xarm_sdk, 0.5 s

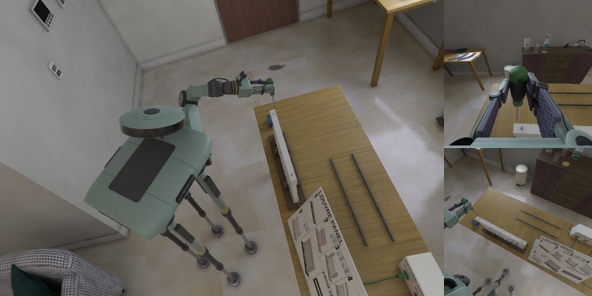R 591 -250 1245, 61 -73 -32, -78 -63 -5, 32. Base. Camera -255 -758 2170, 40 47 -79, 47 -84 -26
arm.set_servo_cartesian([591.1, -250.2, 1244.8, -171.3, -71.1, -59.4])
arm.set_gripper_position(225)
base.move(0.0, 0.0, 0.0)

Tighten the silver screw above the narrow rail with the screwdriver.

arm.set_servo_cartesian([581.8, -249.3, 1234.6, -180.1, -69.8, -26.5])
arm.set_gripper_position(0)
